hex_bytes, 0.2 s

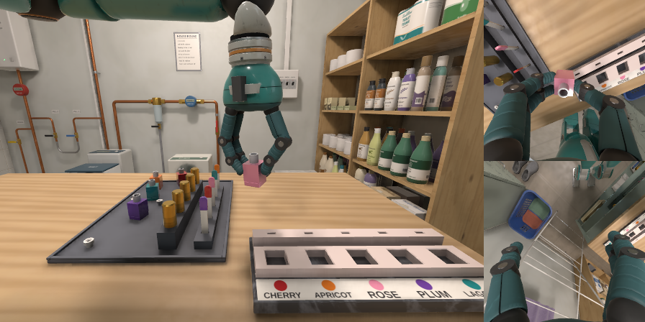R 347 -141 -130, 0 100 0, -70 0 71, 126, tips 0 -75 146, 12 74 147, -12 74 147. L 20 88 321, 6 100 8, 86 -1 -51, 23, tips 0 20 145, 12 -20 147, -12 -20 147. Base. Head 45 14. Camera 236, 0 25 97, 100 0 0

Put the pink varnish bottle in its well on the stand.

800800800800800800000800800800800800800800800800841A1C8237EF84263EEF4800800800800800800800800800800800800800800
